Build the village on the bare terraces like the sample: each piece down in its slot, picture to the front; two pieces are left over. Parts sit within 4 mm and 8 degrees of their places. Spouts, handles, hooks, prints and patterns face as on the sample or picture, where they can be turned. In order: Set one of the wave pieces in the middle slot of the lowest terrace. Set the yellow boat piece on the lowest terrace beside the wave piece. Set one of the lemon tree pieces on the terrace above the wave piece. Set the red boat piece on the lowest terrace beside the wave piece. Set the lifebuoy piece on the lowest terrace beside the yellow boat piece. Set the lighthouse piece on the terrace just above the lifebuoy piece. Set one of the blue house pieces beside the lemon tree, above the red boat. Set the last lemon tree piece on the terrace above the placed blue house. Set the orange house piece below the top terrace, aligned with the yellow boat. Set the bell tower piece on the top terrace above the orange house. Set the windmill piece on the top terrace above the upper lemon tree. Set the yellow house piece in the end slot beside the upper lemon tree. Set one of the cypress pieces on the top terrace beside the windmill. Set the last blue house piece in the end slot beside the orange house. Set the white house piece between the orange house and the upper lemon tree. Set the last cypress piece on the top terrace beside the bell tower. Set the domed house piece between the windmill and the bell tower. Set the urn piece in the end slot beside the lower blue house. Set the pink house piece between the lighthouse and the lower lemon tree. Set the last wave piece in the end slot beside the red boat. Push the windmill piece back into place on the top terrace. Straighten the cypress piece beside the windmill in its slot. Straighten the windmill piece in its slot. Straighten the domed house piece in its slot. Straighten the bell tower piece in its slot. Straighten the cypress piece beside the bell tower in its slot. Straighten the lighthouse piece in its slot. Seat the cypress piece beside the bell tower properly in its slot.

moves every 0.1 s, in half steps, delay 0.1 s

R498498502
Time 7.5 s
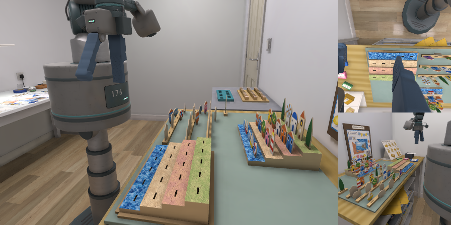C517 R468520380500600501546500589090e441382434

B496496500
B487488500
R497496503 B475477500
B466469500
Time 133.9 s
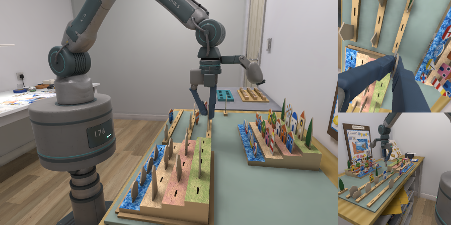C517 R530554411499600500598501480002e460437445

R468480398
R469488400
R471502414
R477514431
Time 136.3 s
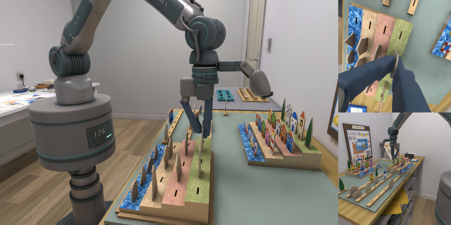C517 R522558381499600500598501480002e458443430

R498502502
hold
hold
R498496502500500500510
hold
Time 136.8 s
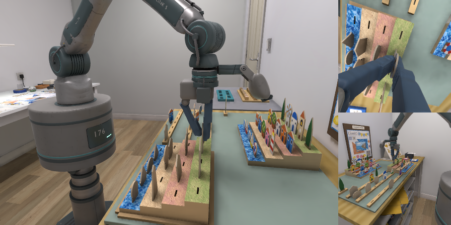C517 R522559381499600500598501480002e458444430

hold
R500498502
R502498502
R500498502500500500493
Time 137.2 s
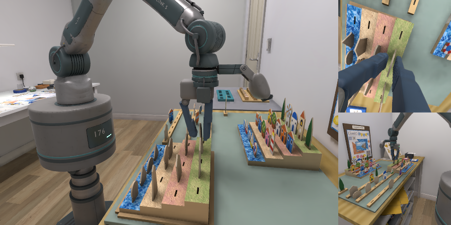C517 R522559381499600500598501480016e458444430

hold
hold
R500488500500500500506
R504474499
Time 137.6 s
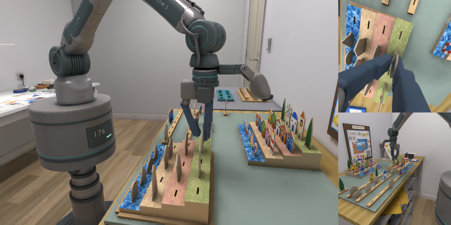C517 R522559381499600500598501480008e458444430

R504448501
R502418502
R505412522
R512434557
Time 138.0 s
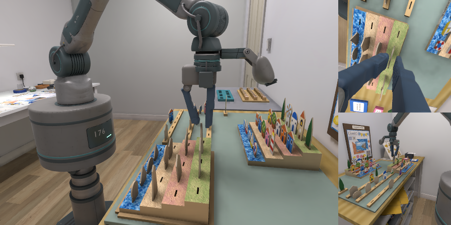C517 R523547381499600500598501480015e456441432

R521468590
R526490605
R526504611
R526510611
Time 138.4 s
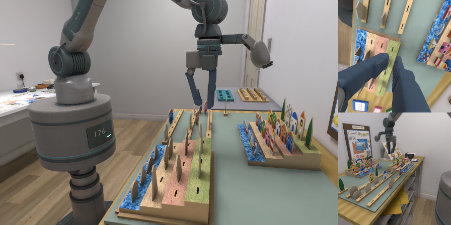C517 R527542399499600500598501480015e455435441

R526512611
R526512611
R526512611
R525512609
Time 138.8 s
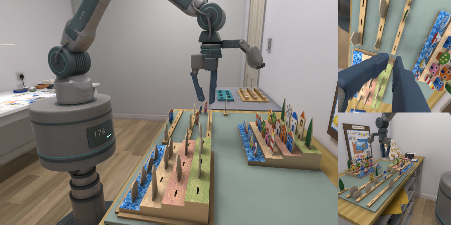C517 R533545421499600500598501480015e457432451

R525512609
R525514609
R525518607
R524526605
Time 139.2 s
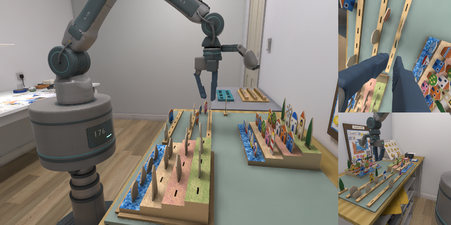C517 R538548444499600499598501480015e460432461

R519538590
R515548568
R506548540
R501540516
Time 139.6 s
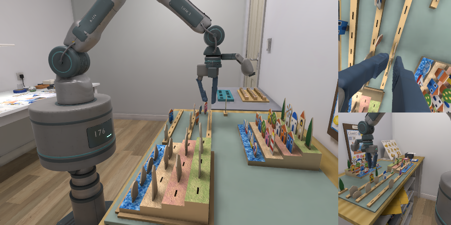C517 R542557460498600499598501480015e465436469

R499524504
R498510500
hold
hold
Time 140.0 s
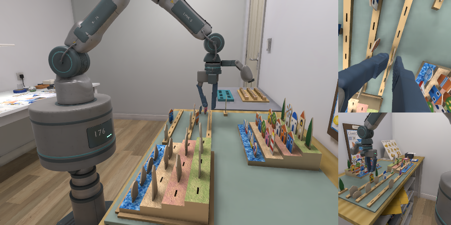C517 R543562462499600500598501480015e468439469

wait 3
R497496497
hold
R497496497
hold
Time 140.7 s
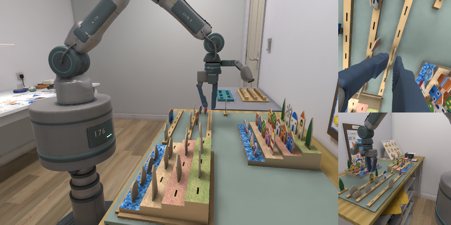C517 R543561461499600500598501480015e468439469

hold
R496508501
R496522501
R496536501
R498542498
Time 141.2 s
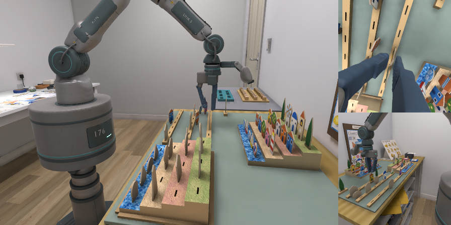C517 R542564461499600500598501480015e469439469

R496544499
R494542499
R492528502
R494514501
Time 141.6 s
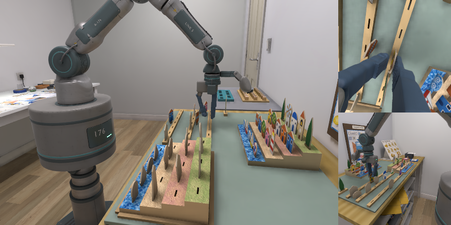C517 R542573461499600500598501480015e473444469

hold
hold
R498496498500500498485
hold
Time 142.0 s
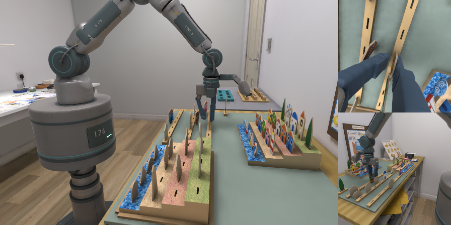C517 R541575462499600500598501480015e474445469

hold
hold
hold
R498488500
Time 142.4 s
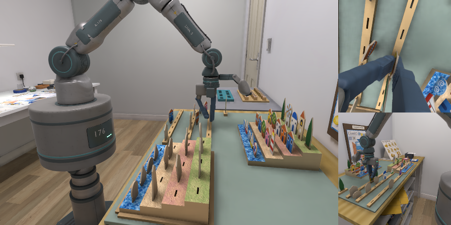C517 R542575461500600500598500480002e473444469

R498478500
R498466500
R496464499
R498472498
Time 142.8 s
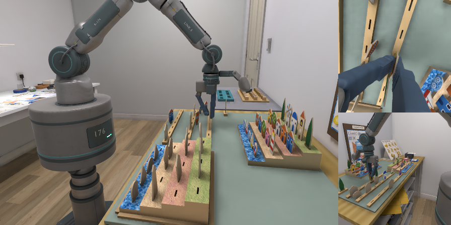C517 R542571462500600500598500480002e472443469

R498488498
hold
hold
R496478499
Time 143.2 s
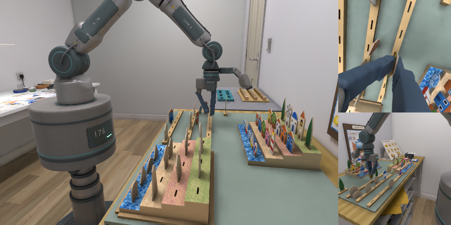C517 R542569461499600500598500480002e471441469

R495454497
R494424491
R490408482
R481404461
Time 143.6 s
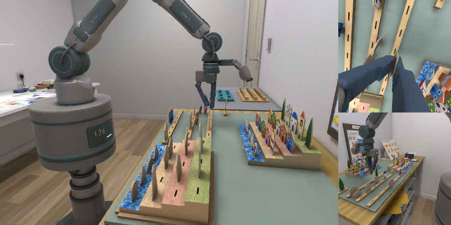C517 R541558460500600500598500480002e467437469

R471414441
R462442418
R457470405500500502500
R454496397
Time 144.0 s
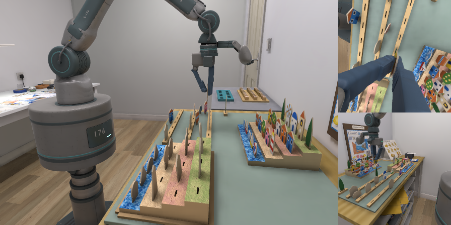C517 R535544447500600500598500480002e457429465

R452510398
R452516398
R452516398
R452518398
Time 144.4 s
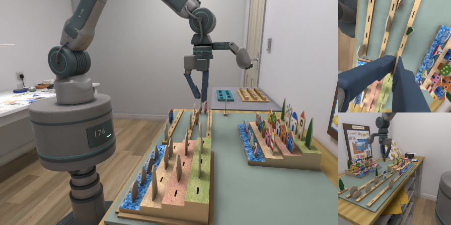C517 R526546427499600501598501480002e453428456

R452520400
R455528403
R458536409
R467548429
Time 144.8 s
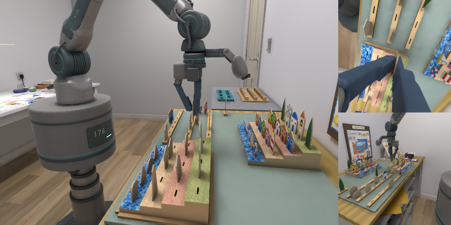C517 R517551406499600501598501480002e451430446

R477554452
R489548478
R496534493
R498516502
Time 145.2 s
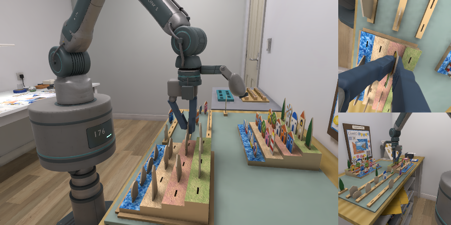C517 R514562397499600501598501480002e453435438

R498504502
hold
hold
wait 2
R499498504
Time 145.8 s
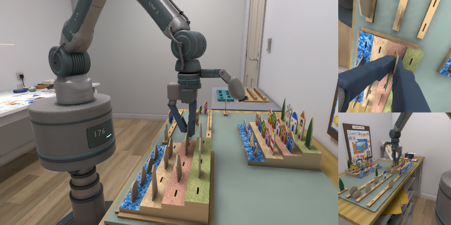C517 R514563397499600500598501480002e454436437

hold
R501496504
R500496502
hold
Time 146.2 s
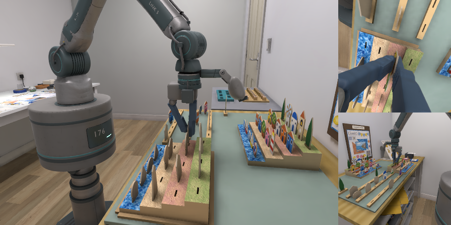C517 R514563398499600500598501480002e454436437

hold
R498502500
R498506500
R498512500
R498516502
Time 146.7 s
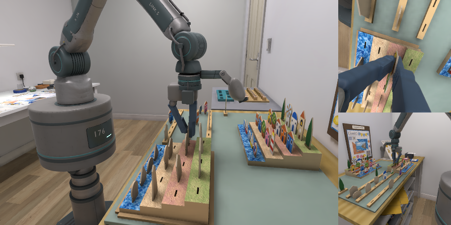C517 R514564398499600501598501480002e455437437

R498516502
R498514502
hold
hold
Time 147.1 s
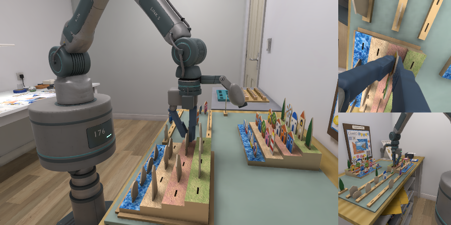C517 R514568398499600501598501480002e456438436

R498498500
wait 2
R498498502
R498498502500500500510
R498498502500500500508
hold
